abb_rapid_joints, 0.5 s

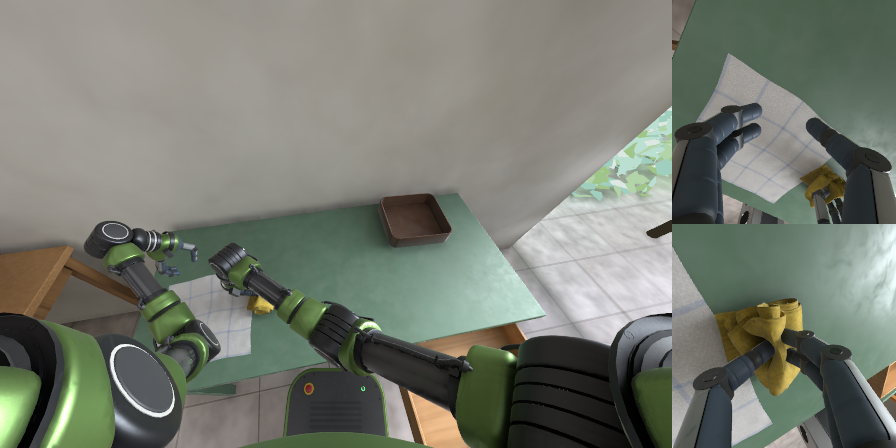R joints -58 37 60 9 -84 145, 402 261 869, 2 -41 -91, 5 -91 41, 6, tips 0 -18 145, 12 4 148, -12 6 148. L joints 46 21 97 43 -111 108, 474 522 941, 0 0 -100, 71 -71 0, 45, tips 0 32 145, 12 -30 146, -12 -31 146. Torso joints 637. Base. Head 0 52. Camera 108 3 1636, 62 0 -79, 0 -100 0
T_ROB_R: MoveAbsJ [-57.8,36.6,60.0,9.3,-83.5,144.7], vmax, fine, tool0;
T_ROB_R: g_MoveTo 5.7;
T_ROB_R: Set_thumb [0.0,-17.6,145.1];
T_ROB_R: Set_index [11.5,4.0,148.2];
T_ROB_R: Set_middle [-11.5,6.3,147.7];
T_ROB_L: MoveAbsJ [45.6,20.7,96.7,43.4,-111.0,107.8], vmax, fine, tool0;
T_ROB_L: g_MoveTo 45.0;
T_ROB_L: Set_thumb [0.0,31.5,145.2];
T_ROB_L: Set_index [11.5,-30.2,146.0];
T_ROB_L: Set_middle [-11.5,-30.9,146.2];
Set_torso [637.3];
Set_base [0.0,0.0,0.0];
Set_head [0.0,51.9];

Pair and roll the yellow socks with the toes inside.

T_ROB_R: MoveAbsJ [-58.1,37.5,60.3,10.2,-83.3,145.0], vmax, fine, tool0;
T_ROB_R: g_MoveTo 42.4;
T_ROB_R: Set_thumb [0.0,-44.1,148.6];
T_ROB_R: Set_index [11.5,35.7,151.7];
T_ROB_R: Set_middle [-11.5,40.0,150.8];
T_ROB_L: MoveAbsJ [45.6,20.7,96.6,43.4,-111.0,107.8], vmax, fine, tool0;
T_ROB_L: g_MoveTo 45.5;
T_ROB_L: Set_thumb [0.0,31.6,145.1];
T_ROB_L: Set_index [11.5,-31.2,145.9];
T_ROB_L: Set_middle [-11.5,-31.2,146.2];
Set_base [0.1,0.0,0.0];
